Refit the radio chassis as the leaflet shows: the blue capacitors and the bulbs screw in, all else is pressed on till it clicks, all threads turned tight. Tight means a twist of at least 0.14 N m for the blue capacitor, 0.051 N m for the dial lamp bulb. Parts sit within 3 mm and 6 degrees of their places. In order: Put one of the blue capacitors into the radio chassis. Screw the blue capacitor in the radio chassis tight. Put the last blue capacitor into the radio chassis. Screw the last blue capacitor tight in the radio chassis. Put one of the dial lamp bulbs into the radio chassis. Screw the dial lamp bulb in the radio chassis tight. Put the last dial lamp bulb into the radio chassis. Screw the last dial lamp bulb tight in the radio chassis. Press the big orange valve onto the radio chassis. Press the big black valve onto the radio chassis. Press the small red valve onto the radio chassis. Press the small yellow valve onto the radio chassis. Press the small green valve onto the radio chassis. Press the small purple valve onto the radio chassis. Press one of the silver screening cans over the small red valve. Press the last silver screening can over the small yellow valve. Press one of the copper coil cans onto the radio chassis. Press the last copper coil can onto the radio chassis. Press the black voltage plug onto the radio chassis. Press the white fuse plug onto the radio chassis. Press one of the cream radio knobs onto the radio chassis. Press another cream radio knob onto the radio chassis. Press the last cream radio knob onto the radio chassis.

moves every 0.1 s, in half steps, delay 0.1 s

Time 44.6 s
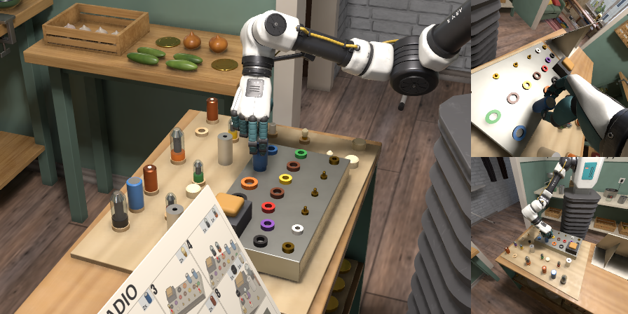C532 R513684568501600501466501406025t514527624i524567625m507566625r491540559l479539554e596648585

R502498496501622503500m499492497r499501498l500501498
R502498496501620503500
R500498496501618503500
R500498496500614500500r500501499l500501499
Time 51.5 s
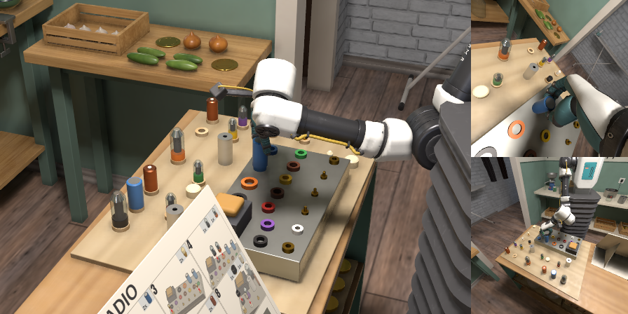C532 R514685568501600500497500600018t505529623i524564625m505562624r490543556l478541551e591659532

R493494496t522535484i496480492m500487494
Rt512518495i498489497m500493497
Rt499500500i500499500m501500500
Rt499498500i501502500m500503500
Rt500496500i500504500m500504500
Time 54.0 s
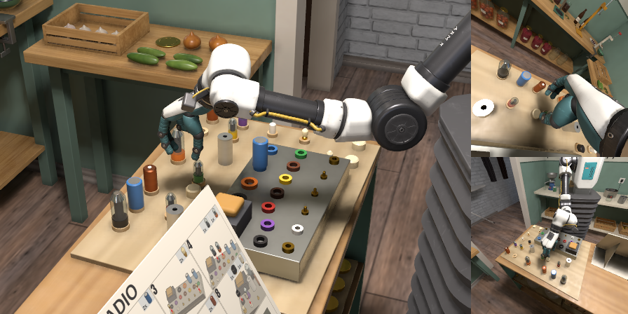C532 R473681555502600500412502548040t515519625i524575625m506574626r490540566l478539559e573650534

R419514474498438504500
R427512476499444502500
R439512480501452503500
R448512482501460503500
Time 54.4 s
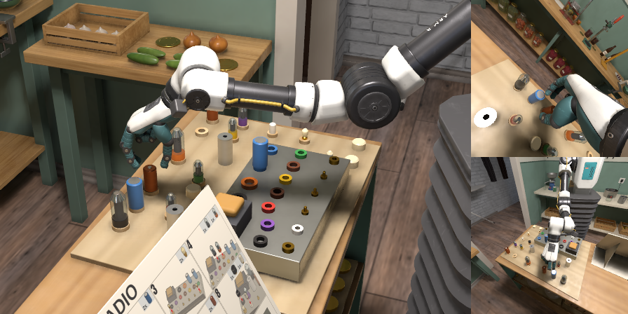C532 R456685550501600501400501506040t515519625i524575625m506574626r490540566l478539559e558638538

R463512488499470502500
R478510491499480502500
R488506496499490502500
R497502496
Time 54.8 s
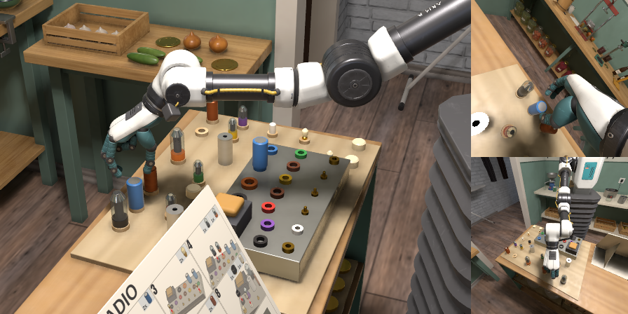C532 R450688548501600501400501490040t515519625i524575625m506574626r490540566l478539559e552630539

hold
hold
hold
hold
R504504500
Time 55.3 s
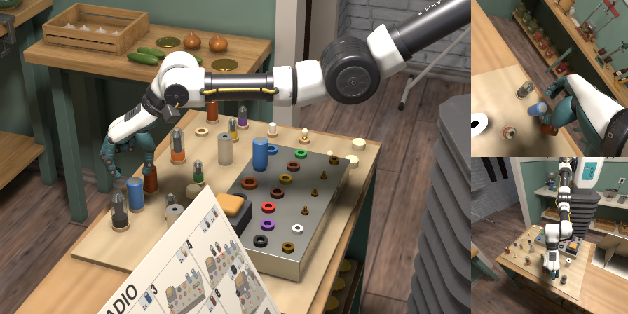C532 R450688548500600500400500490040t515519625i524575625m506574626r490540566l478539559e552629540

R504512500
R505522503
R505526503
R505528503
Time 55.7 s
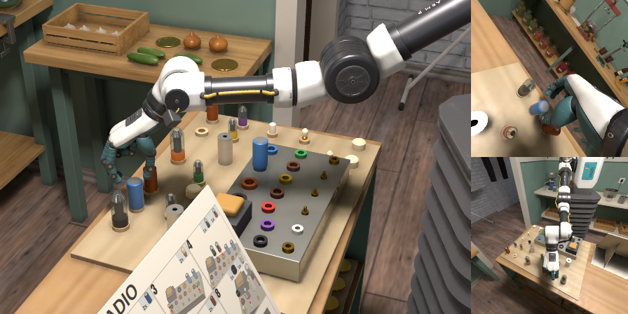C532 R450691549500600500400500490040t515519625i524575625m506574626r490540566l478539559e552629540

R504526500t500506500i500495500m500495500
R503518499
R504512497t500506500i500495500m500495500
Rt500505500i500495500m500494500
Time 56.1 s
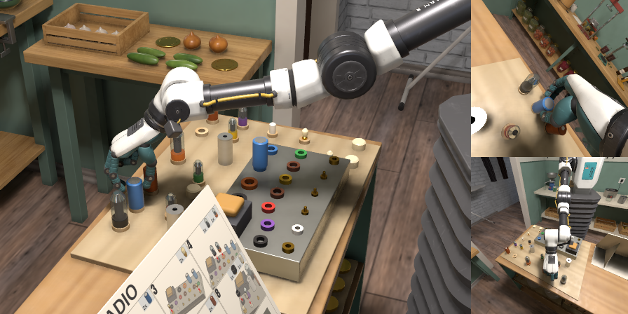C532 R450696549500600500400500490031t515524625i524570625m506570626r490540566l478539559e550627540

R504500497t500505500i500495500m500495500
Rt500500499i500497500m500494500
Rt500505498i499498499m500498499
Rt501513497i499496499m500496498r500501498l501501498
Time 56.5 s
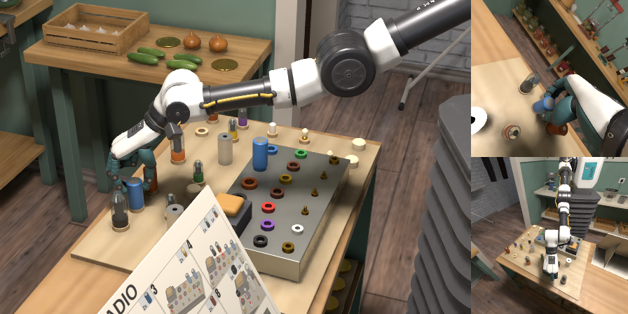C532 R450697549500600500400500490027t515524624i524567626m506565626r490540566l478539559e550626540

Rt501519495i499494498m500495497r500500497
Rt501514497i499495499m500495498l501500497
R504492497i499494498r500500497l500500498
R504484497t501512497r500500497l500500498
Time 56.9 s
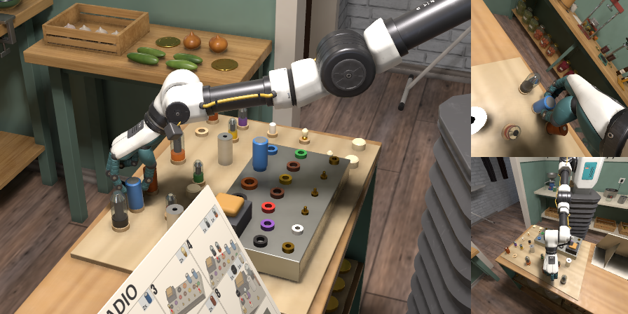C532 R450697549500600500400500490025t515527624i524567625m506566625r490540563l479539557e550626540

R503470499r500500497l500500498
R504456500
R508442506r500500497l500501498
R516432513500498500500t501514496i499493498m500493497l500501498
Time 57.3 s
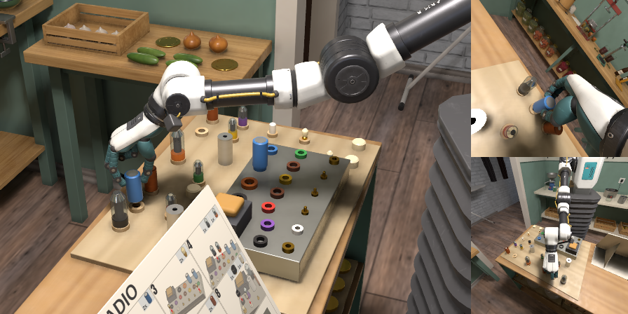C532 R450692549500600500400500490025t515527624i524567625m506566625r490540560l479540554e552629540

R528428528500496500500t501516496i499492498m500492497r500501497l500501498
R545434548500494500500t501517495i499491498l500501498
R564452569500492500500
R572468582498490499500r499501499l500501499
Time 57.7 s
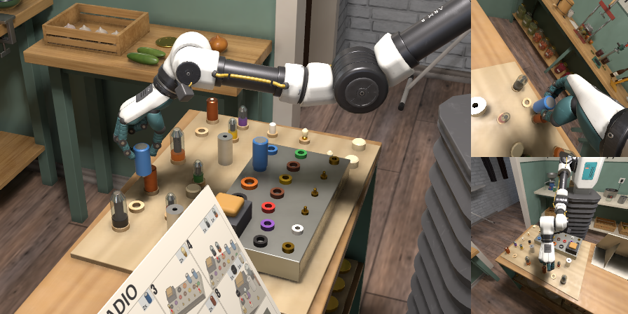C532 R456679556500600501401500488024t515527624i524567625m507566625r490541557l478541552e557636544

R578478589498490499500
R579482590498490499500
R580484589500490500500r500502499
R575486586501490498500
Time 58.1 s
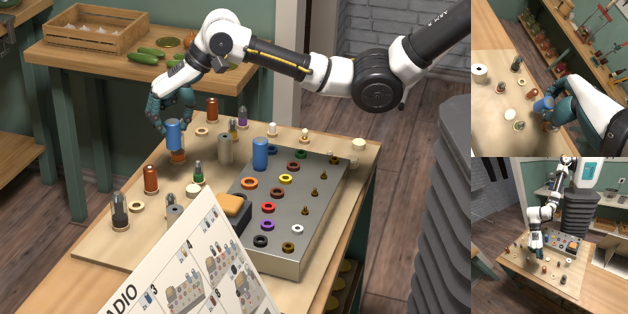C532 R473675576499600500402499480024t515527624i524567625m507566625r490542556l478542551e572645564

R568488578501490498500
R561490570498492499500
R551494558498492499500
R543496547
